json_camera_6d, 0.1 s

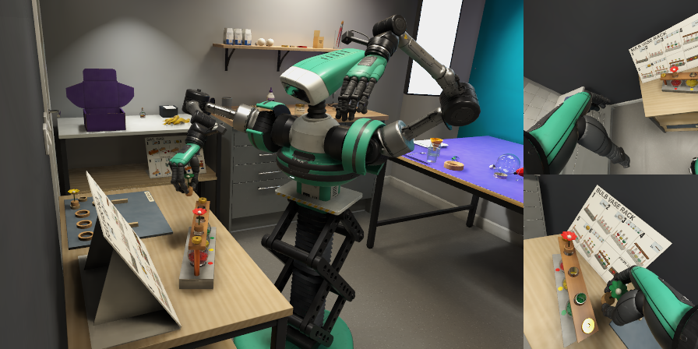R -226 42 1298, 10 98 20, -64 21 -74, 18, tips 15 31 124, 24 64 125, 6 65 125, -10 43 56, -22 42 51. L 220 -151 1010, -6 95 32, 64 -21 74, 96, tips 15 12 123, 21 -106 124, 4 -106 125, -13 -107 122, -28 -104 102. Base. Camera 656, 5 -95 -32
{"right": {"position": [-0.226, 0.042, 1.298], "rotation": [0.759, 0.054, -0.648, -0.643, 0.212, -0.736], "gripper": 0.018, "thumb": [0.015, 0.031, 0.124], "index": [0.024, 0.064, 0.125], "middle": [0.006, 0.065, 0.125], "ring": [-0.010, 0.043, 0.056], "little": [-0.022, 0.042, 0.051]}, "left": {"position": [0.220, -0.151, 1.010], "rotation": [-0.767, -0.246, 0.592, 0.639, -0.214, 0.739], "gripper": 0.096, "thumb": [0.015, 0.012, 0.123], "index": [0.021, -0.106, 0.124], "middle": [0.004, -0.106, 0.125], "ring": [-0.013, -0.107, 0.122], "little": [-0.028, -0.104, 0.102]}, "base": [0.000, 0.000, 0.000]}

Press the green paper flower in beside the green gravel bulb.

{"right": {"position": [-0.192, 0.041, 1.275], "rotation": [0.824, 0.026, -0.565, -0.554, 0.245, -0.796], "gripper": 0.003, "thumb": [0.017, 0.048, 0.118], "index": [0.023, 0.054, 0.122], "middle": [0.006, 0.057, 0.122], "ring": [-0.010, 0.042, 0.056], "little": [-0.022, 0.042, 0.051]}, "left": {"position": [0.220, -0.151, 1.010], "rotation": [-0.767, -0.247, 0.592, 0.639, -0.214, 0.739], "gripper": 0.096, "thumb": [0.015, 0.012, 0.123], "index": [0.021, -0.106, 0.124], "middle": [0.004, -0.106, 0.125], "ring": [-0.013, -0.107, 0.122], "little": [-0.028, -0.104, 0.102]}, "base": [0.000, 0.000, 0.000]}
